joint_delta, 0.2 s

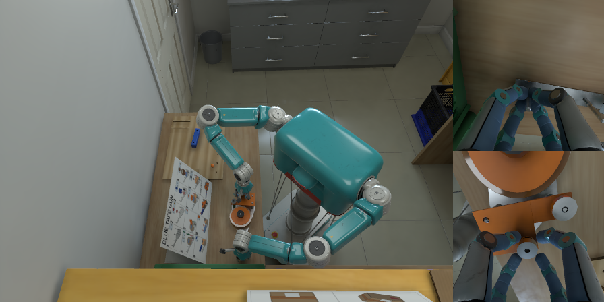R joints 97 59 -101 132 89 -65 -168, 326 -187 79, -1 -1 -100, -20 -98 1, 31, tips 0 -22 124, 22 0 123, 0 22 123, -22 0 123. L joints 86 17 -84 61 -90 78 -18, 523 21 25, 0 0 -100, 20 -98 0, 1, tips 0 8 123, 8 0 123, 0 -6 123, -6 0 123. Torso joints 406. Camera 773 310 1476, -33 -44 -83, -75 66 -5

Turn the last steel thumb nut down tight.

R499500500500500500505490t500506500i494500500m500495500r505500500 L500500500500500500500499t500489494i484496490m497512493r512497493
